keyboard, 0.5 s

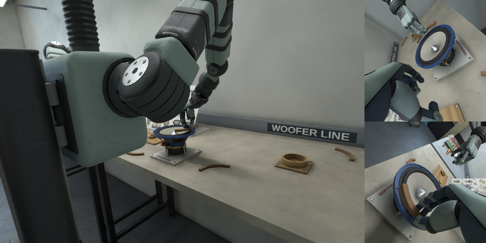R 8 213 787, -1 100 2, -73 -2 69, 7, tips 13 27 105, 21 47 106, 5 48 105, -8 36 47. L -189 180 969, 1 100 1, -92 0 39, 27, tips 13 -12 91, 13 -66 92, 5 -37 62, -9 -34 55. Base. Camera 351, -2 23 97, 100 7 0

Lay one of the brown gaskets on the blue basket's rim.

R> a1 f9 w4 k1 q3 x7
